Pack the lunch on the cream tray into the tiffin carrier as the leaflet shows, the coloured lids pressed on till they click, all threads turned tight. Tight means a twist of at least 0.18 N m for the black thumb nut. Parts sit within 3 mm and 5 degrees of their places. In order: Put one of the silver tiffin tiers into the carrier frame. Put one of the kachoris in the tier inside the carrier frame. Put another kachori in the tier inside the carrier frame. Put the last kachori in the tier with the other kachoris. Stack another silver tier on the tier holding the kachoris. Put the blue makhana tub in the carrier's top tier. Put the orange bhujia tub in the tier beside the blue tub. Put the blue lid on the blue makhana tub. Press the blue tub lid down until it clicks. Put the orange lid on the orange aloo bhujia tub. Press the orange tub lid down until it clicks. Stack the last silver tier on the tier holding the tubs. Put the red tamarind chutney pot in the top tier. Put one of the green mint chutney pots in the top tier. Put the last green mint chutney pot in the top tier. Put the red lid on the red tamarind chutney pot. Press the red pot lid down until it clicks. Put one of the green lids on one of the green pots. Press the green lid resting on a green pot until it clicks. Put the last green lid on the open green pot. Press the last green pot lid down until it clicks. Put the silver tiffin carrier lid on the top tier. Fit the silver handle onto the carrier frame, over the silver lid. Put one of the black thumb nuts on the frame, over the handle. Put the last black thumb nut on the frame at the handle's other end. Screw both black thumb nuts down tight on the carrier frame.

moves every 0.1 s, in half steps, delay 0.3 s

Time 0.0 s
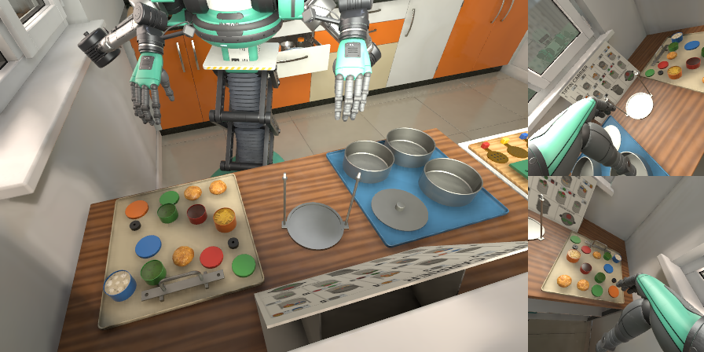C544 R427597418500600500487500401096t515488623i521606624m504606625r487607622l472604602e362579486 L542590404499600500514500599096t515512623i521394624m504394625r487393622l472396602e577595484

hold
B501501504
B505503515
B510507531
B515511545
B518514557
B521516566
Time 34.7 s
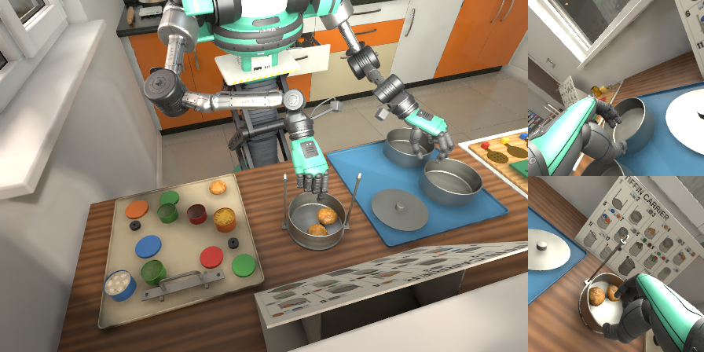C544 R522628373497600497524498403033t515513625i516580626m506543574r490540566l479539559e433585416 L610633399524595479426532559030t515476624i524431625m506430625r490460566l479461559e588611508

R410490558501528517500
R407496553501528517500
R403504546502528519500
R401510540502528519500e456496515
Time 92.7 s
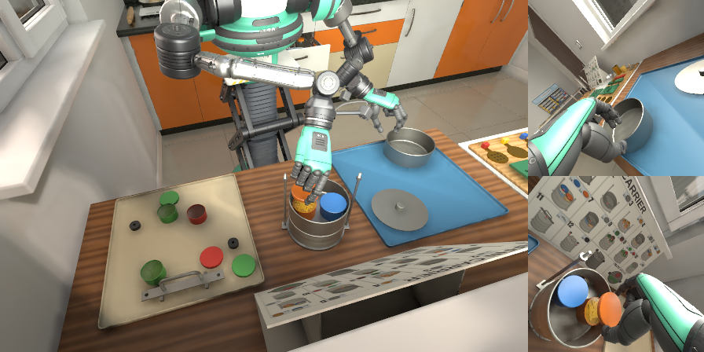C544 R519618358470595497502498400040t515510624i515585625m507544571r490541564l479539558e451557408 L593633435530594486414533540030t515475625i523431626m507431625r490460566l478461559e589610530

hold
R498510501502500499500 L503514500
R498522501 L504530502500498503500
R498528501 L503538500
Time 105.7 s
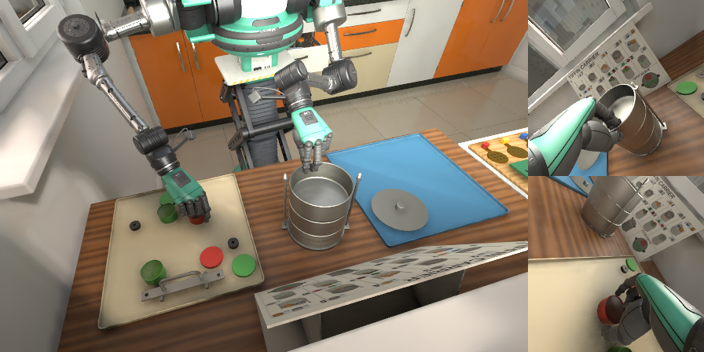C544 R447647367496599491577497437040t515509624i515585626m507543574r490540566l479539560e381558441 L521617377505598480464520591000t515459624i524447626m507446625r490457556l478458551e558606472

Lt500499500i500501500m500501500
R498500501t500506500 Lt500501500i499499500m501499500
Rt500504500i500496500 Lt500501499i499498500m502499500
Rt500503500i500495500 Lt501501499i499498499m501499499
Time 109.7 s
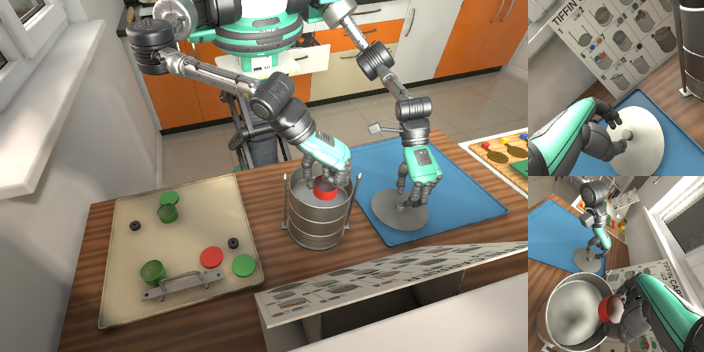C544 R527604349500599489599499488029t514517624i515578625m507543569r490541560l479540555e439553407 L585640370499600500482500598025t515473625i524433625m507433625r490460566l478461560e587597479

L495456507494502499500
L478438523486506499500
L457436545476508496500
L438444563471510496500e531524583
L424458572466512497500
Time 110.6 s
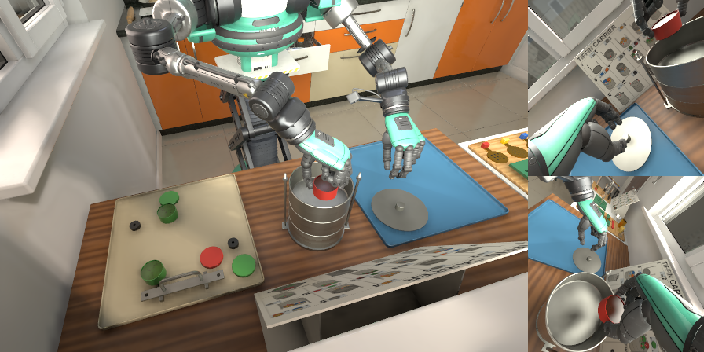C544 R527604349500599489599498488029t514517624i515578625m507543569r490541560l479540555e439553408 L571623383502597474491526596025t515473625i524433625m507433625r490460566l478461560e594603500

L414512524463514502500
L418522510463514502500
L425532494464514503500
L434540482466514502500
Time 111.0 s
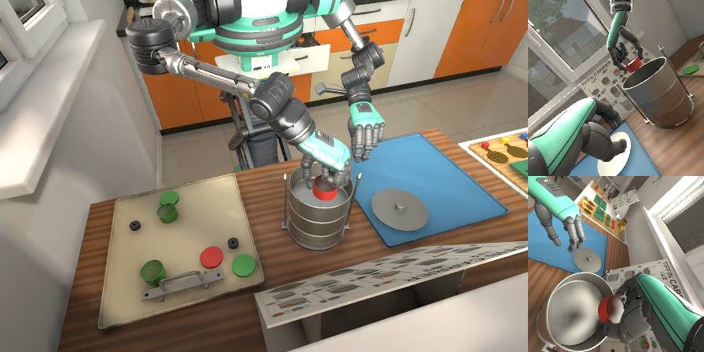C544 R527604349500599489599499488029t514517624i515578625m507543569r490541560l479540555e439553408 L552622393499587450500550587025t515473625i524433625m507433625r490460566l478461560e588611514

L447544476470512504500
L460542476474510503500
L474534480481506502500
L483526485488504502500
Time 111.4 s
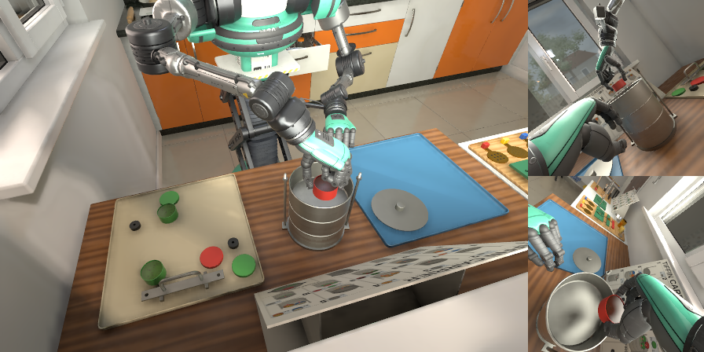C544 R527604349500599489599499488029t514517624i515578625m507543569r490541560l479540555e439553408 L537628390492571430507570571025t515473625i524433625m507433625r490460566l478461560e572620519

L492514494
hold
L500500500
hold
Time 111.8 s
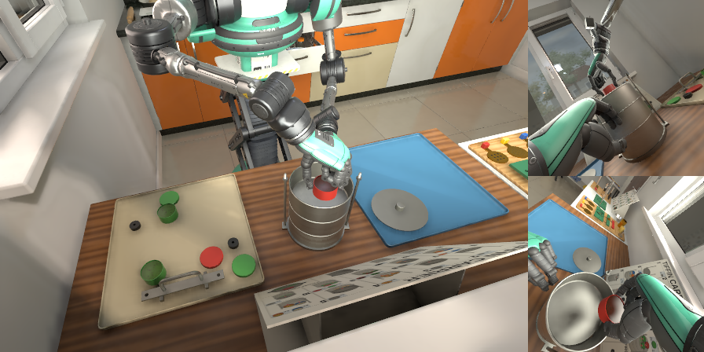C544 R527604349500599489599498488029t514517624i515578625m507543569r490541560l479540555e438553408 L531635386488562423509578562025t515473625i524433625m507433625r490460566l478461560e561623519

hold
L499498496
L497498490
L494498487497502500500
L496498488
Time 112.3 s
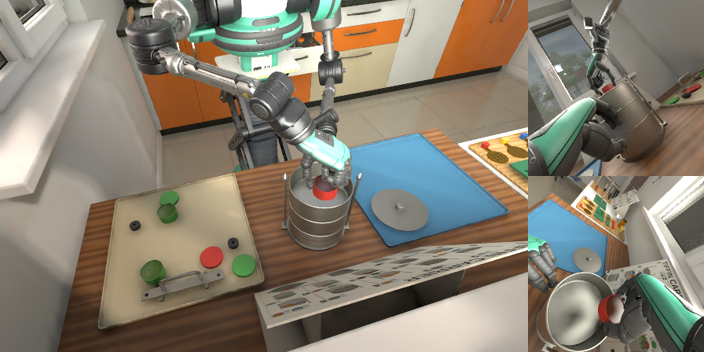C544 R527604349500599489599498488029t514517624i515578625m507543569r490541560l479540555e438553408 L531635385488562423508578562025t515473625i524433625m507433625r490460566l478461560e561623519

L498498494
hold
Lm500499501
hold
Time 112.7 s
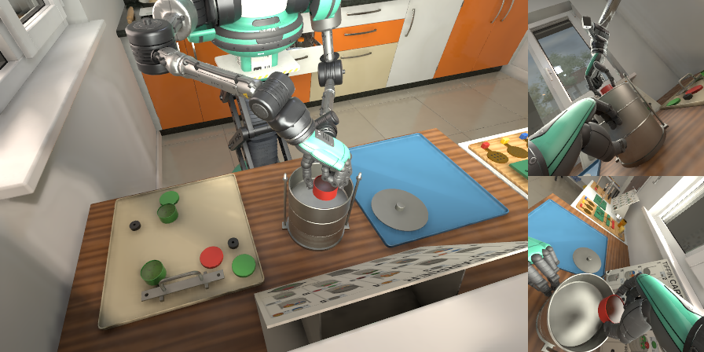C544 R527604349500599489599499488029t514517624i515578625m507543569r490541560l479540555e439553408 L530634383487561422509579560025t515473625i524433625m506434625r490460566l478461560e560623516

hold
L500492510503498500500m500498501
L501478520507496499500
L498458520516494497500m500499500
L496440511523490497500m500500499
L493430504530490496500
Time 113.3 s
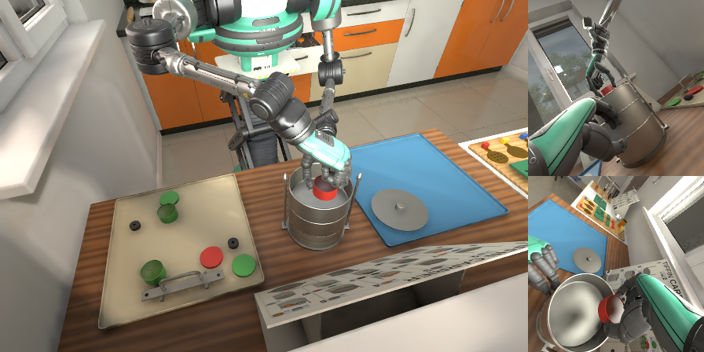C544 R527604349500599489599498488029t514517624i515578625m507543569r490541560l479540555e438553408 L530632385488563423508578562025t515473625i524433625m506433626r490460566l478461560e562623518

L490428500533490496500m500501500
L491428492536494497500e533470414
L493432485536498497500
L496442473536500497500
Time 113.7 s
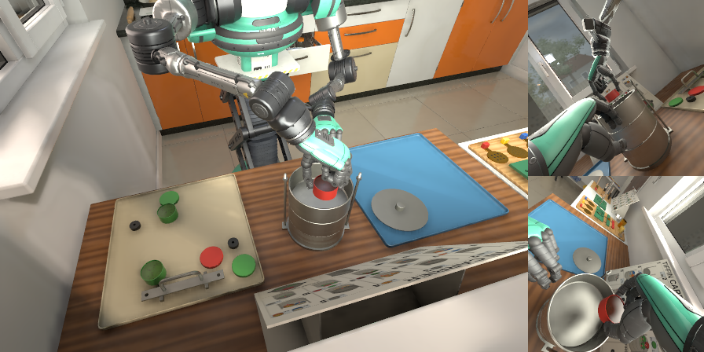C544 R527604349500599489599499488029t514517624i515578625m507543569r490541560l479540555e438553408 L529619387494577436505564577025t515473625i524433625m506433625r490460566l478461560e572619509

L495458463534500498500
L497484458527500498500
L497510461520502499500
L498530476512500498500
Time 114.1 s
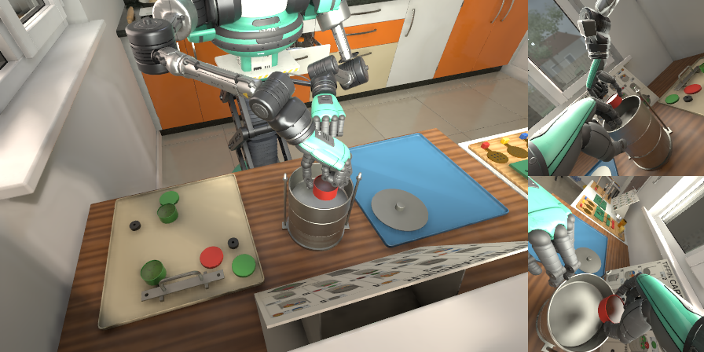C544 R527604349500599489599499488029t514517624i515578625m507543569r490541560l479540555e439553408 L528608382496591458506542591025t515473625i524433625m506433625r490460566l478461560e574611488

L501536492
L501534502500500500500
L501528502
L500516500
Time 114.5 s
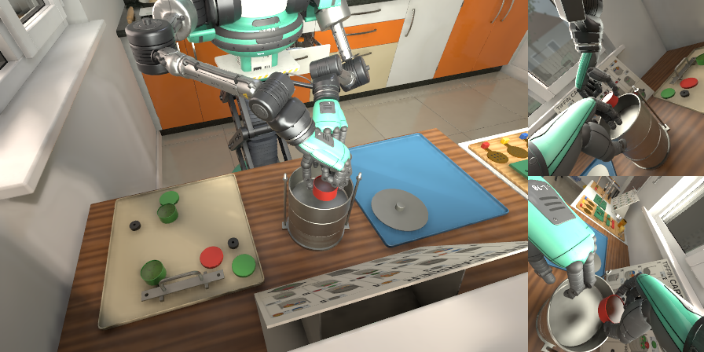C544 R527604349500599489599499488029t514517624i515578625m507543569r490541560l479540555e439553408 L527613377497595468507533594025t515473625i524433625m506433625r490460566l478461560e572609482

hold
hold
hold
Lt500494500i500504500m500505500
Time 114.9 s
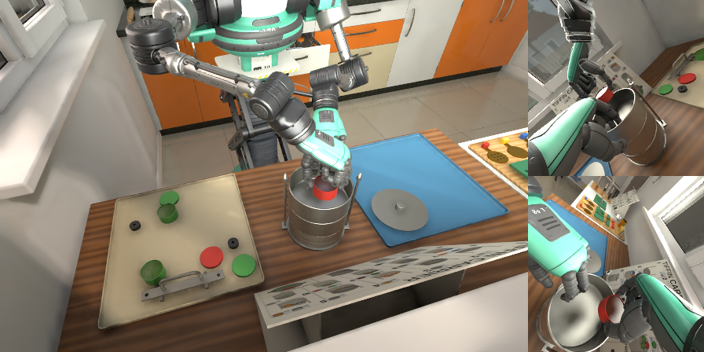C544 R527604349500599489599498488029t514517624i515578625m507543569r490541560l479540555e439553408 L527617377497594467507533594025t515473625i524433625m506433625r490460566l478461560e572610484

hold
Lt500494500i500504500m500506500
Lt500495500i500504500m500506500
Rt501504500 Lt500495500i500504500m500506500
Lt500495500i500505500m500506500
Lt500495500i500505500m500506500
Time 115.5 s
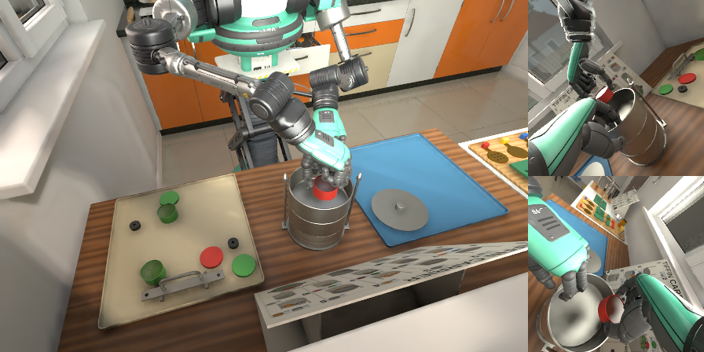C544 R527604349500599489599499488029t514517624i515578625m507543569r490541560l479540555e439553408 L527617377497594467507533594014t515467625i524437625m506439626r490460566l478461560e572610484

Lt500495500i500505500m500506500
Lt500499499i500505500m500501499
Li500505500
Lt500494498i500501499m499504498
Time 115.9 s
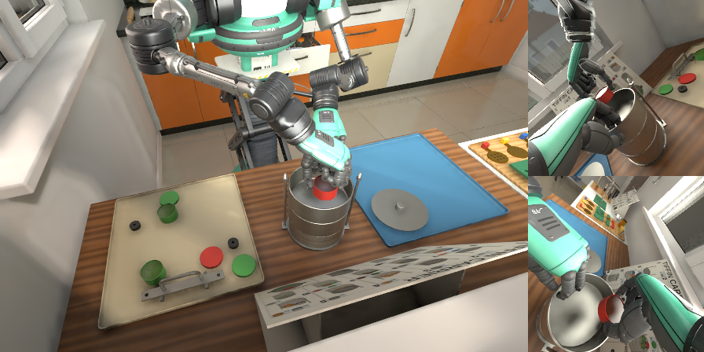C544 R527604349500599489599499488029t515516624i515578625m507543569r490541560l479540555e439553408 L528617377497594467507533594004t515463625i524443625m507445626r490460566l478461560e572610484

Lt500489498i499502499m499507498r500499499l501500499
Lt501485496i499503498m499508497r500500497l501500497
Lt501484495i499505498m500508496
L500498503t501486495m500509496r500500497
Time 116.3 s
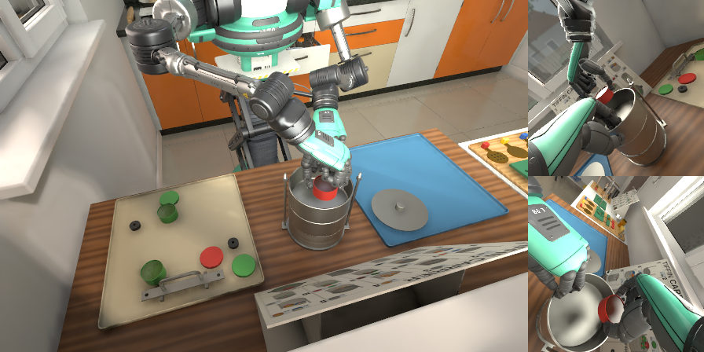C544 R527604349500599489599499488029t515516624i515578625m507543569r490541560l479540555e439553408 L528617377497594467507533594002t515463625i524445626m506446626r490460566l478461560e572610484

L501498504i498506498r500500497l501499497
L501498504
Lr500500497
Lr500499497l500500498
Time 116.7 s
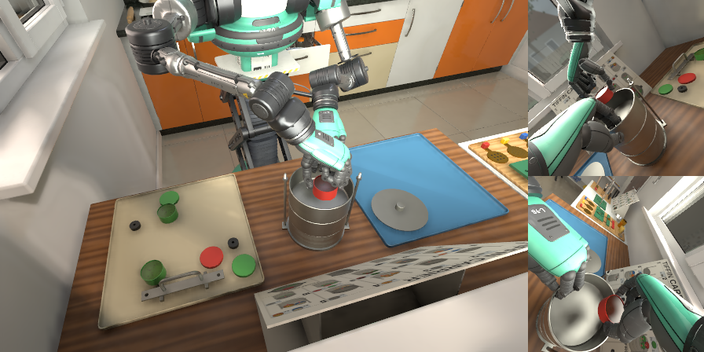C544 R527604349500599489599499488029t515516624i515578625m507543569r490541560l479540555e439553408 L527617377497594467507533594000t515461625i524445625m507446626r490460563l479461557e572610484

hold
Lr500499497l500500498
R498506501 Lt501493498i500503499m499505498r500500499l500500499
R497520500500500497500 Lt500499500i500499500m500501500r500501501l500500501
R497536500 Lt500501500m500499500r500500502
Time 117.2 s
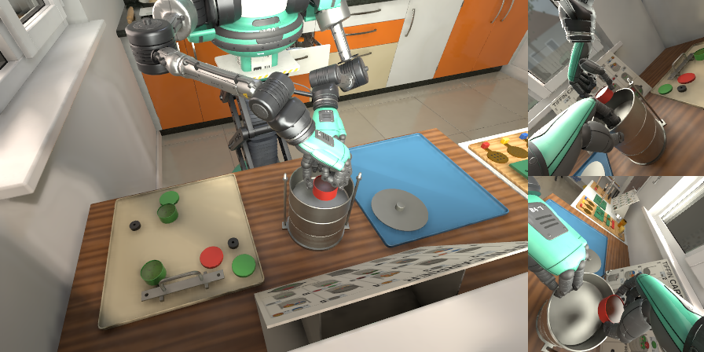C544 R527604349500599489599498488029t515516624i515578625m507543569r490541560l479540555e439553408 L528617377497594467507533594000t515460625i523445626m507446627r490459559l479460553e572610484

R497548500502500499500 Lt500501500i500498500m500498500r500500502
R500552500 Lt500502500i500498500m500498500
R501544502 Lt500503500i500497500m500497500
R501534502 Lt500508499i500492500m500492499r500500502l500500502
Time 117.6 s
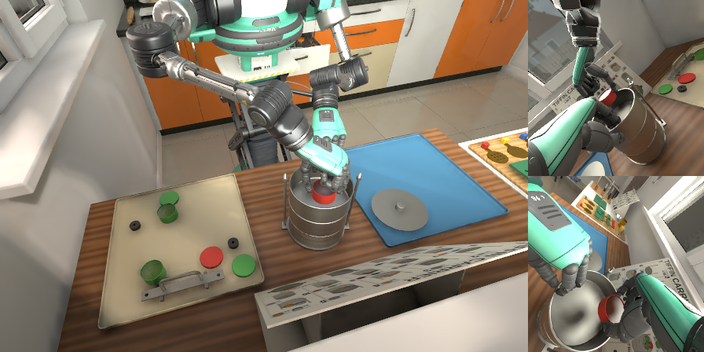C544 R527610349501599490599497488029t515516624i515578625m507543569r490541560l479540555e438556408 L528617378497594467507533594003t515462625i523443626m507444627r490460559l478460554e572610484

R500524500 Lt500510499i500490499m499489498r500500503l501501504
R500514500 Li500493500m499492499r500500504
Li500497500l500500503
Lm500499500r500500502l500500502
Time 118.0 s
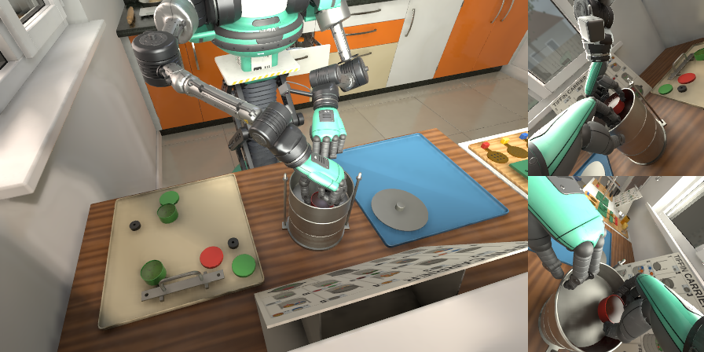C544 R527619349501599490599498488029t515516624i515578625m507543569r490541560l479540555e439561408 L528617378497594467507533594013t515467625i523438626m507439626r490460561l478460555e572610484

R498500501 Lr500500502
L498490501
L498472501
L507448499503498500500
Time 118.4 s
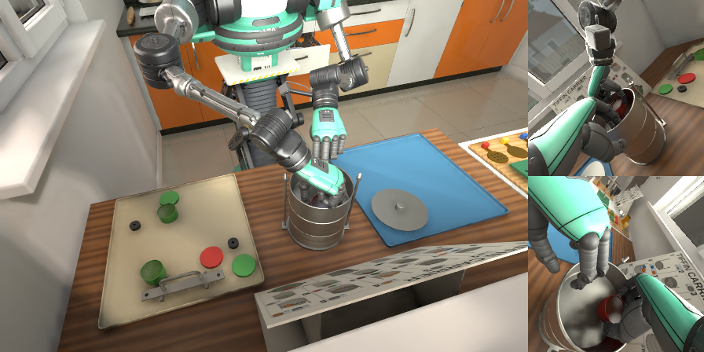C544 R527620349501599490599497488029t515516624i515578625m507543569r490541560l479540555e439561408 L528617378497594467507533594025t515473624i523433625m507433626r490460565l479461559e572610484

L523432497507494499500
L549444491510492500500
L577482486516490500500
L595520484517488499500
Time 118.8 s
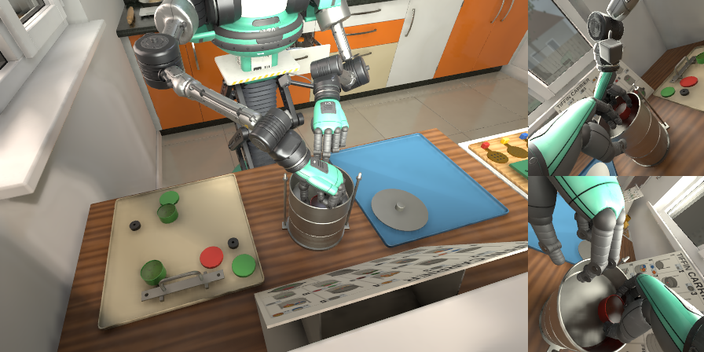C544 R527620349501599490599497488029t515516624i515578625m507543569r490541560l479540555e439561408 L530608377498595469505531595026t515473624i523433625m507433625r490460566l479461559e572607480

L597540483516488500500
L594550485513488500500
L590556486513490500500
L587562486513490500500
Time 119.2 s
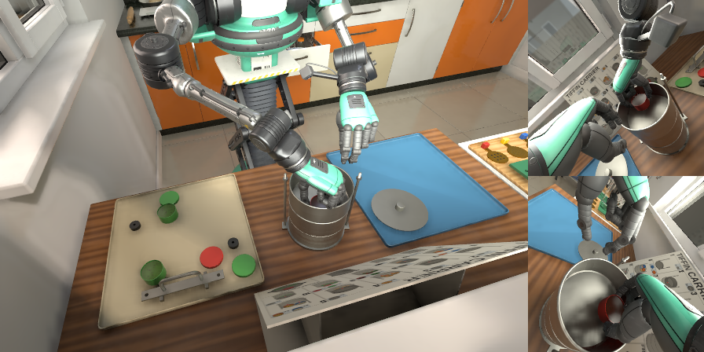C544 R527620349501599490599497488029t515516624i515578625m507543569r490541560l479540555e439561408 L548609375499598480498520598026t515473624i523433625m507433625r490460566l479461559e577604479

L584564486511490501500
L580566487511490501500
L575568488511490501500
L566562490508492501500
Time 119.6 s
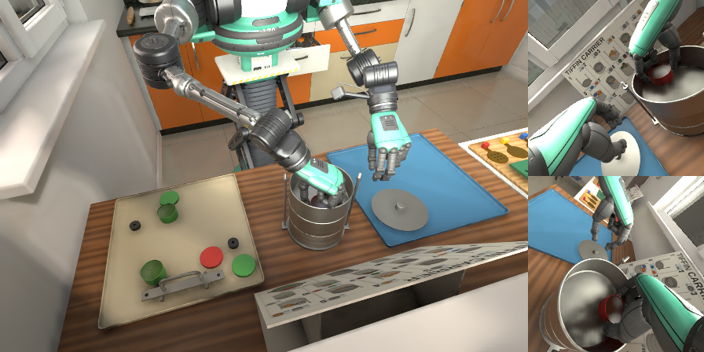C544 R527620349501599490599497488029t515516624i515578625m507543569r490541560l479540555e439561408 L566622372500599490490510599026t515473624i523433625m507433625r490460566l479461559e581603480

L553554493507494502500
L539542494506496501500
L526530497504496499500
L514518499
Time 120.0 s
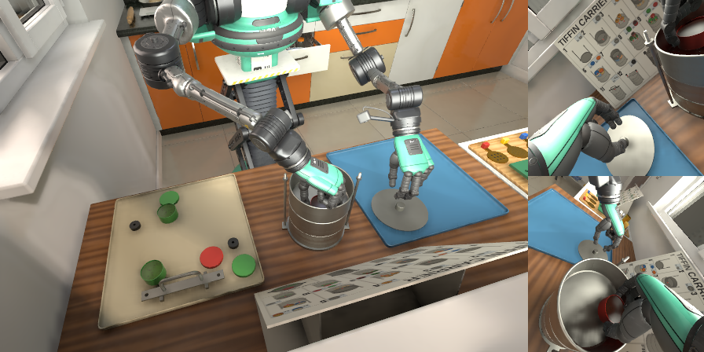C544 R527620349501599490599497488029t515516624i515578625m507543569r490541560l479540555e439561408 L580636370499600497485503599026t515473624i523433625m507433625r490460566l479461559e582601479

hold
hold
L500498500
hold
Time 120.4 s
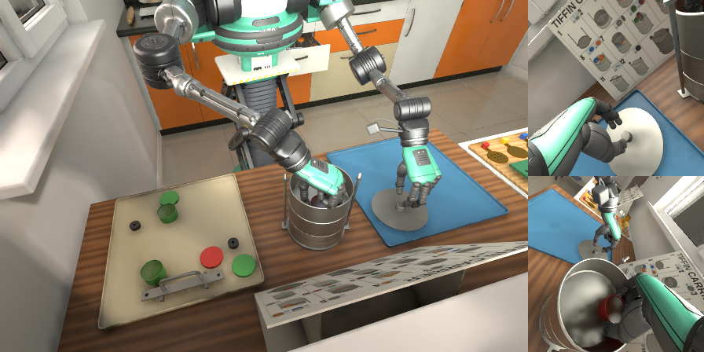C544 R527620349501599490599497488029t515516624i515578625m507543569r490541560l479540555e439561408 L584641370499600499483501599026t515473624i523433625m507433625r490460566l479461559e581601478

Rt500502500i501498500 Lt500505500i500495500m500495500
Rt500501500i500499500
Rt500499500i500501500
Rt500498500i499502500
Rt500497500i500503500
Rt500497500i500503500
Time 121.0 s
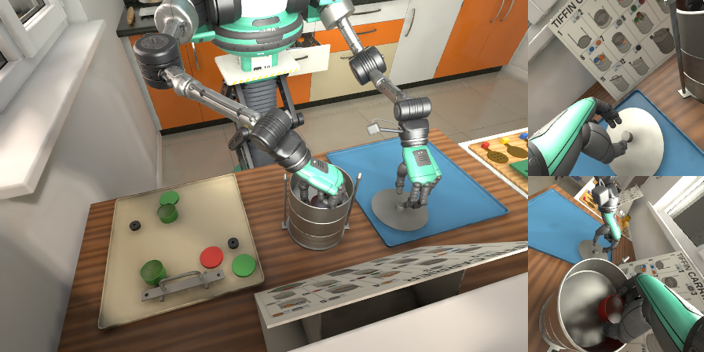C544 R527620349501599490599497488030t514516624i515578625m507543569r490541560l479540555e439561408 L584640370499600499483501599034t515477624i523429625m507429625r490460566l479461559e581600478

Rm500500501r500500501l500500501
Rm500500503r500500502l500499502
R500488500m500500504r500501503l500499504
R500468500m500500504r500500503l501499503
R488446494502504499500l500500502e486470499
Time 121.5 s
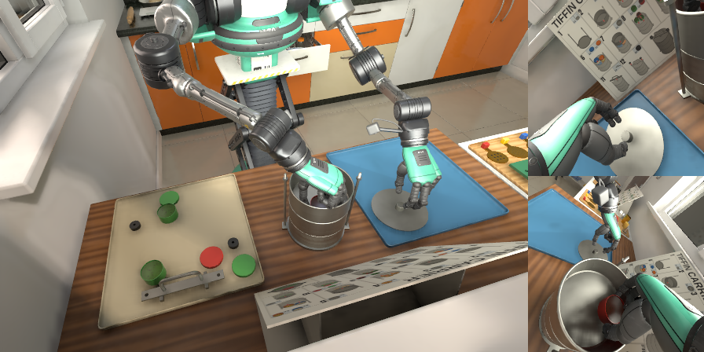C544 R527620349501599490599497488035t514512624i515582625m507543569r490541561l479540555e439561408 L584640370499600499483501599035t515478624i523428625m507428626r490460566l479461559e581600478

R466430487506510498500r500500502l500500501
R435440478509516498500r500500502l500500501
R410468475512518498500
R393494476512518498500r500499501
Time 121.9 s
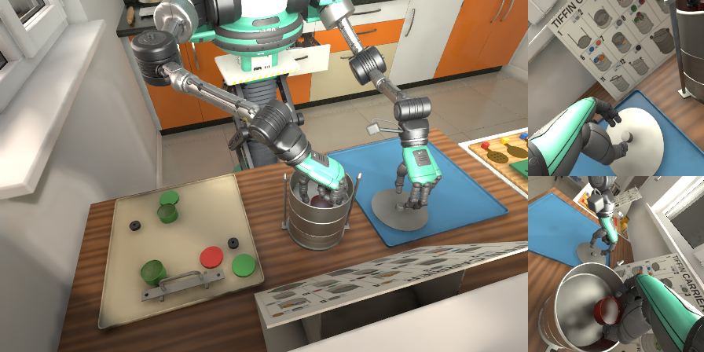C544 R525612348502600491599497486035t514512624i515582625m507543573r490541564l479539559e436556408 L584640370499600499483501599035t515478624i523428625m507428626r490460566l479461559e581600478

R388512483512516498500m499500501e429502517
R389522490509516498500e427504521 Le507498499
R391528499509516498500e426508527
R391532509509514498500e427510534
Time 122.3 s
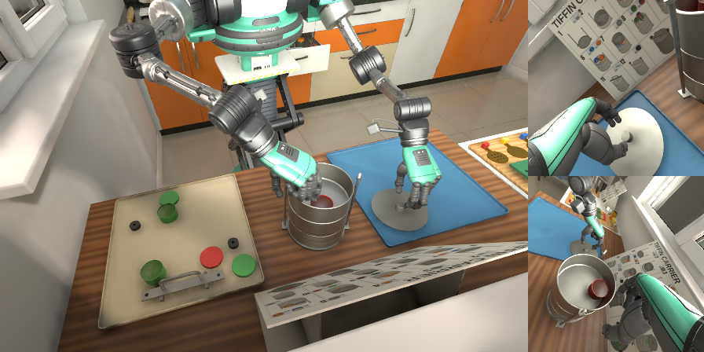C544 R506607344503600498596497473035t514512624i515582625m507543574r490541566l478539559e423555410 L584640370499600499483501599035t515478624i523428625m507428626r490460566l479461559e581601478

R392538516509512498500e429512537
R394538522507512496500e430510541
R396542528507512496500
R400540533507512496500
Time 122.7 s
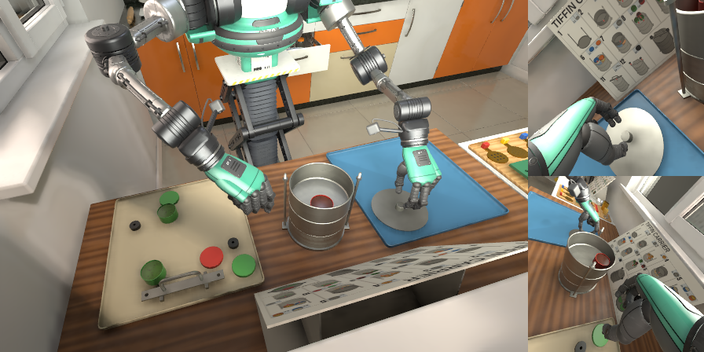C544 R483613344504600504593497463035t514512624i515582625m506543574r490540566l478539559e407557417 L584640370499600499483501599035t515478624i523428625m507428626r490460566l479461559e582600478

R401542537507512496500
R402542541506512498500
R405542544506512498500
R409544546507512496500
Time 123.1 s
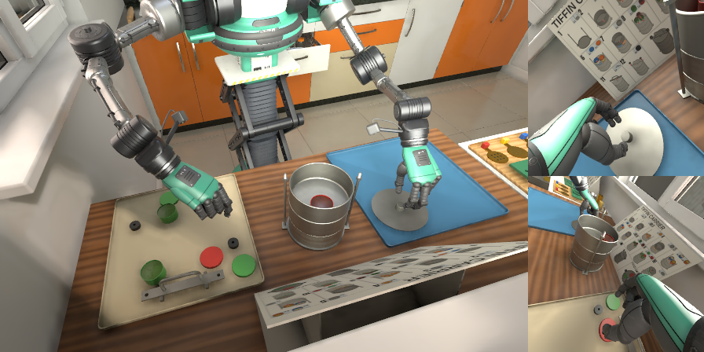C544 R461622350508599508589497454035t514512624i515582625m506543574r490540566l478539559e393559427 L584640370499600499483501599035t515478624i523428625m507428626r490460566l479461559e582600478

R410544548507510496500
R420540545506510498500
R433536542504508499500
R450528533504506499500
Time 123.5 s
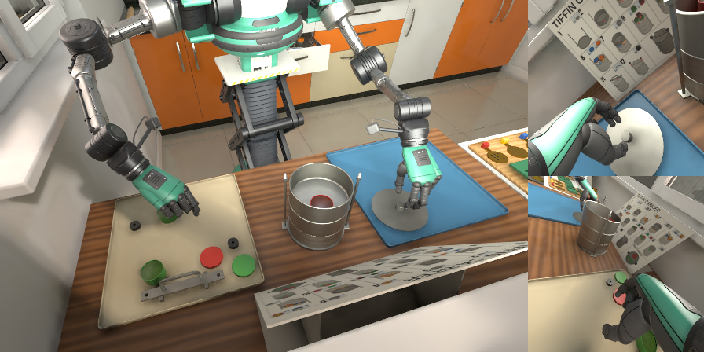C544 R441631359511599512584497447035t514512624i515582625m506543574r490540566l478539559e383558439 L584640370499600499483501599035t515478624i523428625m507428626r490460566l479461559e582600478

R465520523503504497500
R479512512502504499500
hold
hold
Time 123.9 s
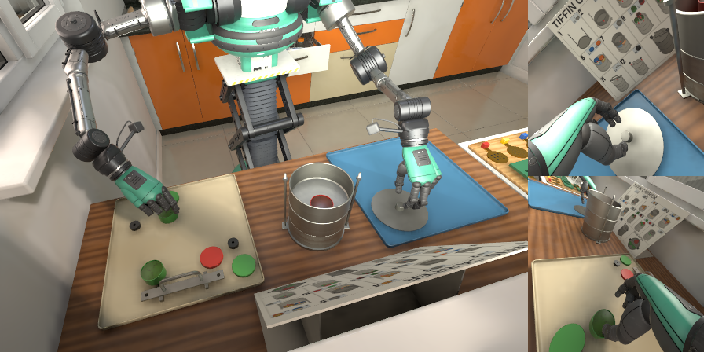C544 R428638367513598514581498442035t514512624i515582625m506543574r490540566l478539559e379557445 L584640370499600499483501599035t515478624i523428625m507428626r490460566l479461559e582600478

hold
hold
hold
R501498502
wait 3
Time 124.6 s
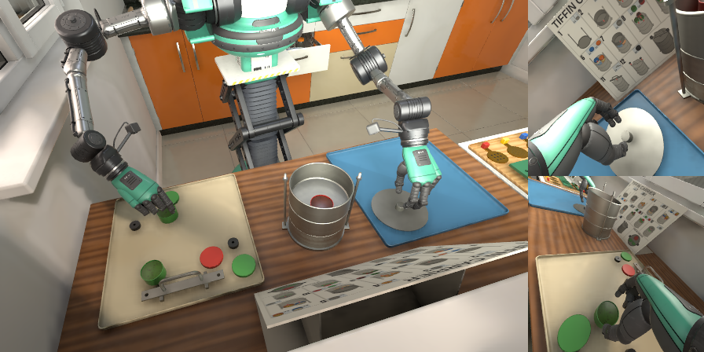C544 R426639368513598514581498441035t514512624i515582625m506543574r490540566l478539559e378557446 L584640370499600499483501599035t515478624i523428625m507428626r490460566l479461559e582600478

R500510500t500497500i500503500
R500522500
R498530501
R498532501
R498526501
R500518500
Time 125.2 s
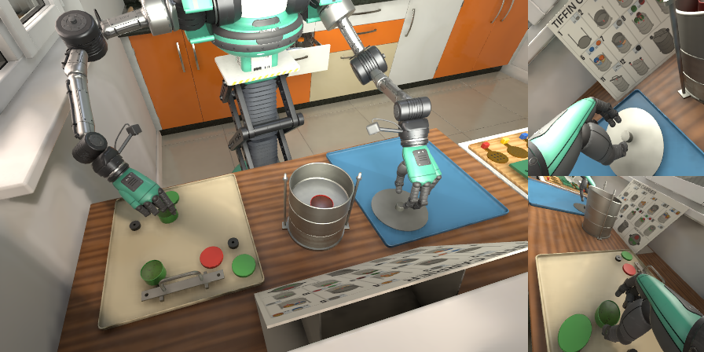C544 R426642368513598514581498441039t514510624i515584625m506543574r490540566l478539559e379558444 L584640370499600499483501599035t515478624i523428625m507428626r490460566l479461559e582600478

R500510500
hold
hold
hold
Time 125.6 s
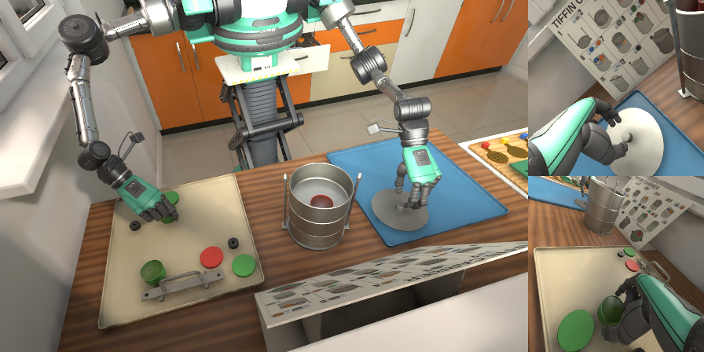C544 R426647368513598514581498441039t514509624i515585625m506543574r490540566l478539559e380559443 L584640370499600499483501599035t515478624i523428625m507428626r490460566l479461559e582600478

R498498501t500505500i500495500
R498498501502500499500
Ri500495500
Rt500504500i500495500
Ri500495500
